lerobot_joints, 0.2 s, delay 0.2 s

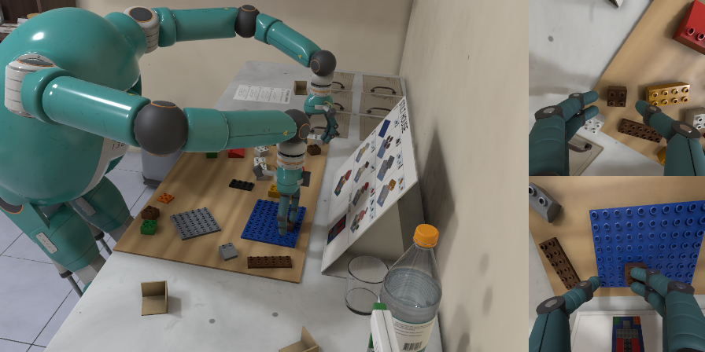R joints 111 46 -88 76 92 -80 -35, 593 -125 50, 1 -8 -100, 0 100 -8, 41, tips 0 -31 146, 12 27 145, -12 27 146. L joints 100 67 -78 79 -87 79 -110, 594 300 55, 0 0 -100, -82 -58 0, 51, tips 0 35 145, 12 -34 146, -12 -34 146. Torso joints 384. Base. Camera 738 -1040 739, -18 83 -52, 97 24 4
{"right_j1.pos": 111.1, "right_j2.pos": 45.7, "right_j3.pos": -87.9, "right_j4.pos": 76.4, "right_j5.pos": 92.2, "right_j6.pos": -79.7, "right_j7.pos": -35.2, "right_grip.pos": 33, "right_thumb_x.pos": 0.0, "right_thumb_y.pos": -31.4, "right_thumb_z.pos": 145.6, "right_index_x.pos": 11.5, "right_index_y.pos": 26.8, "right_index_z.pos": 145.4, "right_middle_x.pos": -11.5, "right_middle_y.pos": 27.0, "right_middle_z.pos": 145.7, "left_j1.pos": 100.1, "left_j2.pos": 67.1, "left_j3.pos": -78.2, "left_j4.pos": 79.0, "left_j5.pos": -86.9, "left_j6.pos": 79.4, "left_j7.pos": -110.5, "left_grip.pos": 41, "left_thumb_x.pos": 0.0, "left_thumb_y.pos": 34.7, "left_thumb_z.pos": 145.3, "left_index_x.pos": 11.5, "left_index_y.pos": -33.6, "left_index_z.pos": 146.5, "left_middle_x.pos": -11.5, "left_middle_y.pos": -33.6, "left_middle_z.pos": 146.5, "t1.pos": 384.1, "forward.pos": 0.0, "left.pos": 0.0, "turn_left.pos": 0.0}

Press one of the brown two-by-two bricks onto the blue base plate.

{"right_j1.pos": 112.3, "right_j2.pos": 45.7, "right_j3.pos": -87.7, "right_j4.pos": 76.5, "right_j5.pos": 92.6, "right_j6.pos": -81.9, "right_j7.pos": -34.8, "right_grip.pos": 42, "right_thumb_x.pos": 0.0, "right_thumb_y.pos": -31.4, "right_thumb_z.pos": 145.6, "right_index_x.pos": 11.5, "right_index_y.pos": 39.2, "right_index_z.pos": 148.7, "right_middle_x.pos": -11.5, "right_middle_y.pos": 38.5, "right_middle_z.pos": 149.0, "left_j1.pos": 98.1, "left_j2.pos": 66.0, "left_j3.pos": -78.6, "left_j4.pos": 78.3, "left_j5.pos": -88.1, "left_j6.pos": 77.1, "left_j7.pos": -110.5, "left_grip.pos": 18, "left_thumb_x.pos": 0.0, "left_thumb_y.pos": 19.0, "left_thumb_z.pos": 145.4, "left_index_x.pos": 11.5, "left_index_y.pos": -18.1, "left_index_z.pos": 146.6, "left_middle_x.pos": -11.5, "left_middle_y.pos": -18.1, "left_middle_z.pos": 146.6, "t1.pos": 383.7, "forward.pos": 0.1, "left.pos": 0.1, "turn_left.pos": 0.0}
